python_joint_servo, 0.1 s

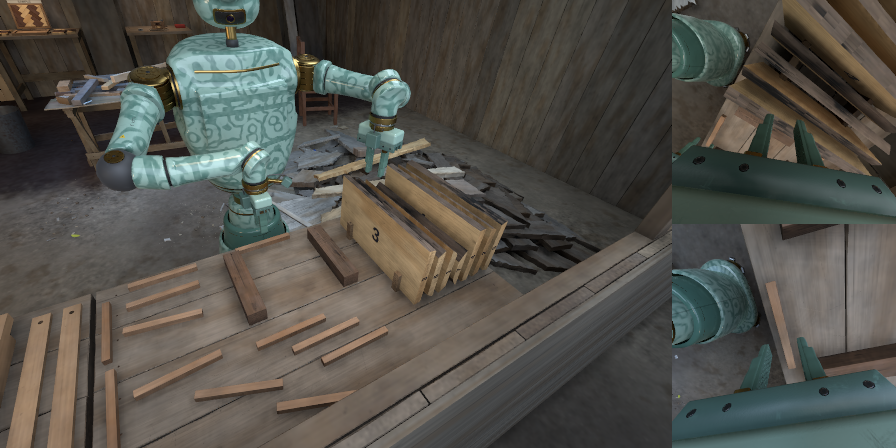R joints 79 30 -88 113 107 -109 31, 402 -89 84, 0 0 -100, 100 -4 0, 37. L joints 91 38 -69 90 135 -133 30, 530 210 248, 0 -4 -100, 94 35 -1, 29. Torso joints 317. Base. Camera 1138 -314 671, -66 44 -61, 53 85 3
right.servo_j([1.376, 0.519, -1.537, 1.974, 1.863, -1.902, 0.534])
right.gripper.move(0.037)
left.servo_j([1.585, 0.664, -1.196, 1.576, 2.358, -2.328, 0.530])
left.gripper.move(0.029)
torso.move(0.317)
base.move(0.000, 0.000, 0.000)

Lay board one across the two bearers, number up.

right.servo_j([1.353, 0.519, -1.537, 1.967, 1.830, -1.888, 0.520])
left.servo_j([1.513, 0.604, -1.078, 1.447, 2.305, -2.424, 0.149])
